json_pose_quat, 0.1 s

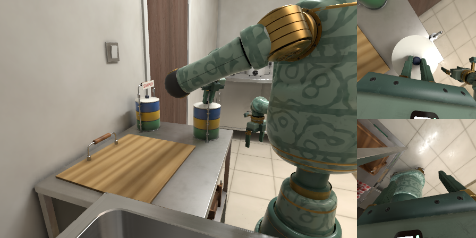R 362 -196 773, 0 0 -100, 0 -100 0, 110. L 466 69 1022, 33 -9 -94, -23 -97 1, 21. Base. Camera -239 749 1251, 77 -56 -31, -59 -81 0
{"right": {"position": [0.362, -0.196, 0.773], "rotation": [0.000, -1.000, 0.000, 0.000], "gripper": 0.110}, "left": {"position": [0.466, 0.069, 1.022], "rotation": [0.025, 0.978, -0.115, 0.174], "gripper": 0.021}, "base": [0.000, 0.000, 0.000]}

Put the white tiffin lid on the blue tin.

{"right": {"position": [0.362, -0.196, 0.772]}, "left": {"position": [0.466, 0.069, 1.021], "gripper": 0.042}}
